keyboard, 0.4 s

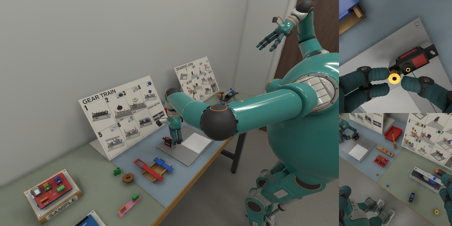R 524 183 996, -63 78 -4, 6 9 99, 126, tips 0 -75 146, 12 74 147, -12 74 147. L 14 539 649, 1 100 -1, -27 1 96, 14, tips 0 16 129, 12 -16 131, -12 -15 130. Base. Camera 589, -1 51 86, 100 2 0

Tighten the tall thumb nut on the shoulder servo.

L> f2 x6 thumb 0 3 0 index 0 -1 -1 middle 0 5 0
